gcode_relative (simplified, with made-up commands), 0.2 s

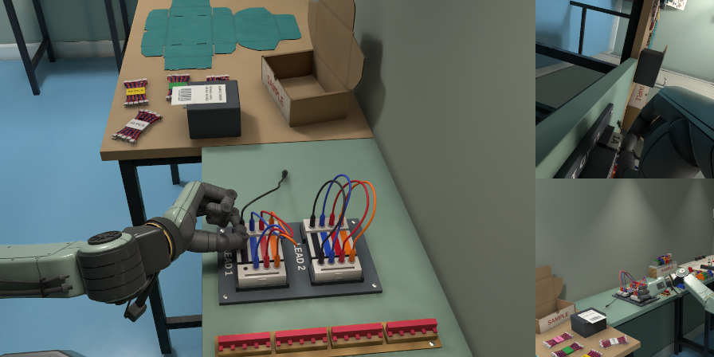R 540 69 44, 89 20 -41, -21 98 2, 0, tips 22 47 128, 24 67 131, 8 54 76, -13 52 67. Base. Camera 515 -525 633, 8 77 -64, 100 -9 1

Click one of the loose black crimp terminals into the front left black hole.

G91 G1 X0.1 Y0.8 Z1.9
